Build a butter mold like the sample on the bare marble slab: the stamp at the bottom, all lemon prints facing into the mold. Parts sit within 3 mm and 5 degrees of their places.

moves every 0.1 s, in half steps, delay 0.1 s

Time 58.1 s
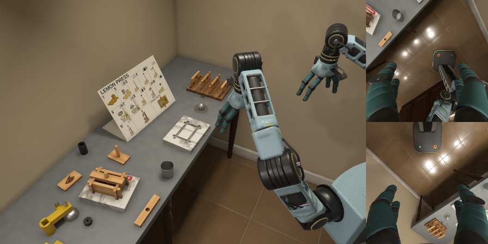C542 R628668477500600500406500465112t519434631i519566631m481566631r481434631e688650449 L548666434500600500594500535112t519566631i519434631m481434631r481566631e565649370

R504446500e503446508 L504444500e498444500
R504456498e511446511 L502454498e495446494
R504470498e511460511 L502470498e495462494
hold
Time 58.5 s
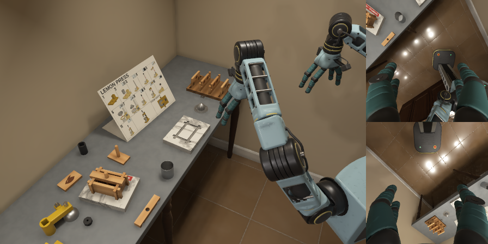C542 R629660477500600500406500465112t519434631i519566631m481566631r481434631e690642450 L548658434500600500594500535112t519566631i519434631m481434631r481566631e564640369

hold
hold
hold
B501502500
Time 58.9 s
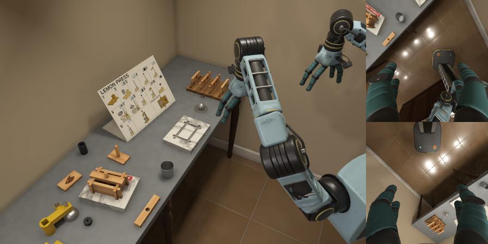C542 R629658477500600500406500465112t519434631i519566631m481566631r481434631e690641450 L548657434500600500594500535112t519566631i519434631m481434631r481566631e564639369

B505507498
B511515496
L498500500 B518523495
B523531493
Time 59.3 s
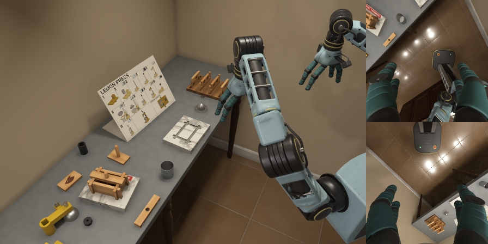C542 R626658478500600500406500466112t519434631i519566631m481566631r481434631e684641452 L546657436500600500594500535112t519566631i519434631m481434631r481566631e558639372

B529538491
B533544490
B537549489
B540553488
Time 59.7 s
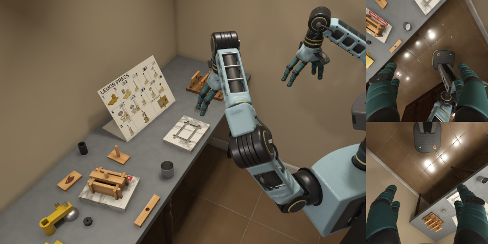C542 R608658486500600500405500468112t519434631i519566631m481566631r481434631e665641457 L527657445500600500595500532112t519566631i519434631m481434631r481566631e537639381

B543556487
B544558487
B545558486
B544558486
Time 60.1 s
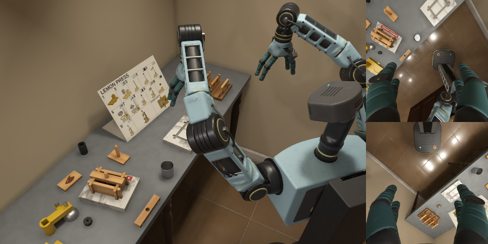C542 R584658496500600500404500471112t519434631i519566631m481566631r481434631e640641466 L501657458500600500596500529112t519566631i519434631m481434631r481566631e509639394

B543556487
B541554488
B538550489
B534545490
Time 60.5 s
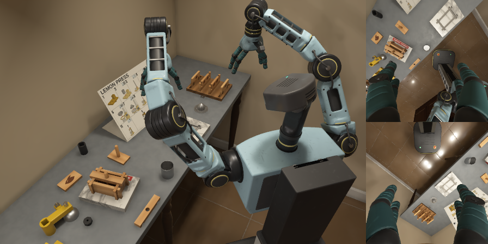C542 R561658507500600500403500475112t519434631i519566631m481566631r481434631e617641475 L477657472500600500597500525112t519566631i519434631m481434631r481566631e483639408

B529538491
B524532492
B518524494
B512517496
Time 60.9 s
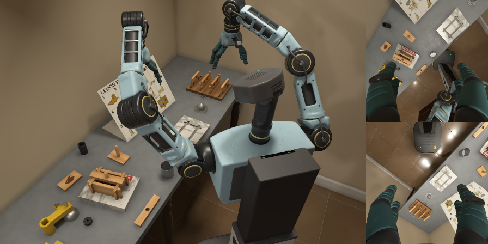C542 R546658515500600500403500477112t519434631i519566631m481566631r481434631e603640480 L461657483500600500597500523112t519566631i519434631m481434631r481566631e468639416

B506508498
hold
hold
hold
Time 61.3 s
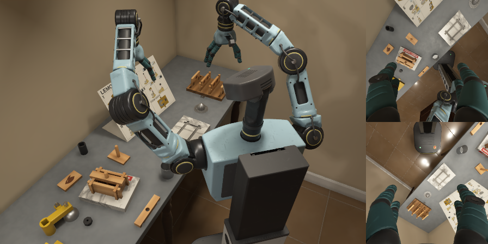C542 R543658517500600500402500478112t519434631i519566631m481566631r481434631e601640481 L458657484500600500597500522112t519566631i519434631m481434631r481566631e465639418

hold
hold
hold
L495496492502496500500
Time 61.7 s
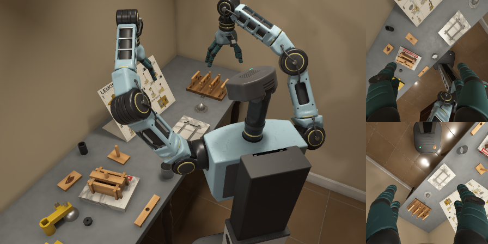C542 R543658517500600500402500478112t519434631i519566631m481566631r481434631e600641481 L458657485500600500597500522112t519566631i519434631m481434631r481566631e465639418

L480490482506486501500
L452484467510474501500
L420480448516458500500
L392478427522444498500
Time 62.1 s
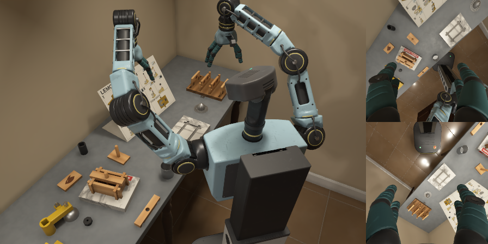C542 R544658517500600500402500478112t519434631i519566631m481566631r481434631e600641481 L455656483500600502596499528112t519566631i519434631m481434631r481566631e464640416

L367484403526428495500e474534424
L347496381529416491500e469546415
L331518361529406485500
L323548347526398479500
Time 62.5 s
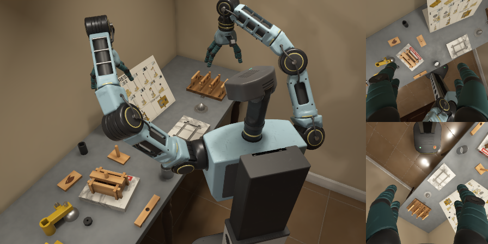C542 R543658517500600500402500478112t519434631i519566631m481566631r481434631e600641481 L432654467500598518577488563112t519566631i519434631m481434631r481566631e458648401

L323584341523394469500
L331620347518394464500e450610427
L345656363512396457500e446622445
L366684393503402451500e445626470
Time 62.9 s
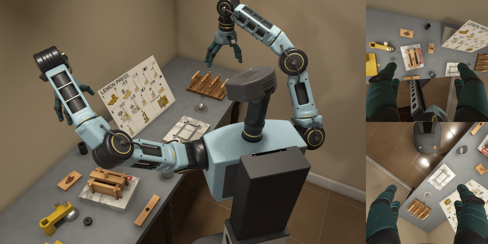C542 R543658516500600500402500478112t519434631i519566631m481566631r481434631e600641481 L404667443503594533527468591112t519566631i519434631m481434631r481566631e450664388

L388704429495410450500e445628494
L412708469487418451500e446622518
L432700505479428456500e450612539
L452680537472436463500e452594559
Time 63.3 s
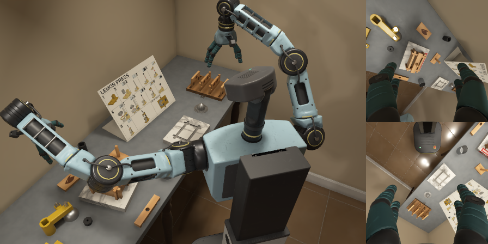C542 R543658516500600500402500478112t519434631i519566631m481566631r481434631e601641481 L386698432513592536472469591112t519566631i519434631m481434631r481566631e442684389

L464650560467446471500e457572575
L474616575464452482500e462554584
Re498500500 L478580581463456492500e471532589
L480546578462460502500e477514589
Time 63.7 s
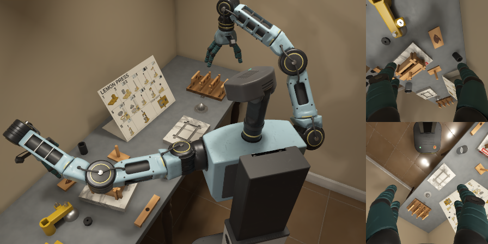C542 R543658517500600500402500478112t519434631i519566631m481566631r481434631e600641481 L380723441520595526442490581112t519566631i519434631m481434631r481566631e436694401

L479514571465462510500e482496582
L480492558467466515500e490486575
L479476546472468519500e495482565
L479468534478472520500e498480555
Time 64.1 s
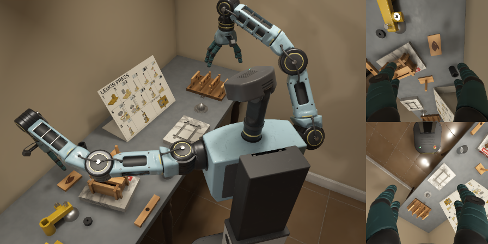C542 R543658517500600500402500478112t519434631i519566631m481566631r481434631e601640481 L376726451513599510426502568112t519566631i519434631m481434631r481566631e434693413

L482464524482476520500e500476540
L488466515488482515500e503476530
L493472507491488513500e502482516
L496482502e501486510
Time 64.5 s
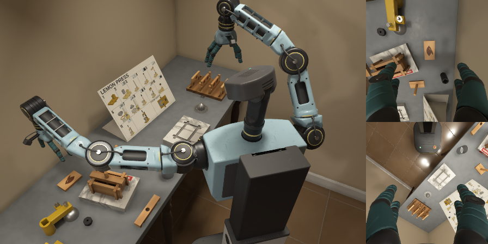C542 R543658517500600500402500478112t519434631i519566631m481566631r481434631e601641481 L372721455503600501418501558112t519566631i519434631m481434631r481566631e434690418

hold
hold
hold
hold
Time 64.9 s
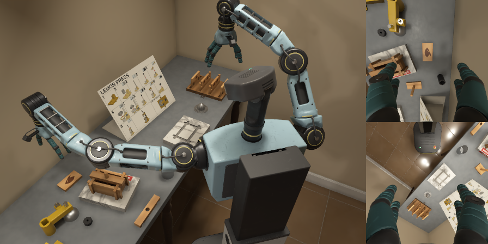C542 R543658517500600500402500478112t519434631i519566631m481566631r481434631e601640481 L371720456500600500417500556112t519566631i519434631m481434631r481566631e434689418

hold
hold
L506498497
L508496495
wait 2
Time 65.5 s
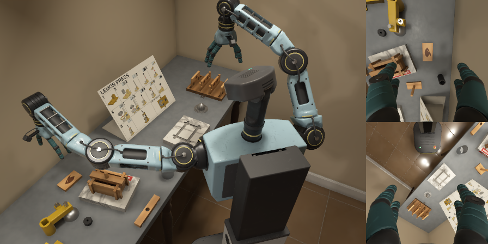C542 R543658517500600500402500478112t519434631i519566631m481566631r481434631e601640481 L372719455500600500417500556112t519566631i519434631m481434631r481566631e434690417

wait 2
R514504501t500506500i500494500m500494500r500506500 Lt500494500i500506500m500506500r500494500
R529512505500496500500t500512500i500488500m500488500r500512500 L504500498t500488500i500512500m500512500r500488500
R552524515500488500500t500512500 L504510500t500488500i500512500m500512500r500488500
R575534522500476500500t500511500i500489500m500489500r500511500 L506524499500498500500t500489500i500511500m500511500r500489500
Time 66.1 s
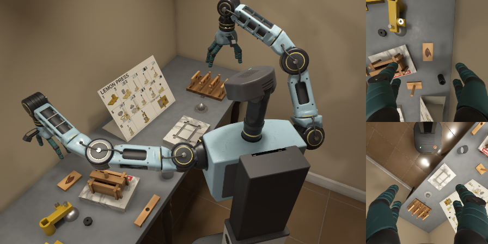C542 R545659517500600500403500477099t519443632i519558632m481558632r481442632e605640482 L372720455500600500417500556100t519558631i519441631m481441631r481559631e434690417

R591542529500464500500t500511500i500489500m500489500r500511500 L506554499t500489500i500511500m500511500r500489500
R602546534500456500500t500511500i500489500m500489500r500511500 L504582498t500497500i500504500m500504500r500496500
R604550533500452500500t500511500i500489500m500489500r500511500 L504610498t500485500i500523500m500523500r500477500
R606550533500450500500t500511500i500490500m500490500r500510500 L502626496t500497500i500504500m500504500r500496500
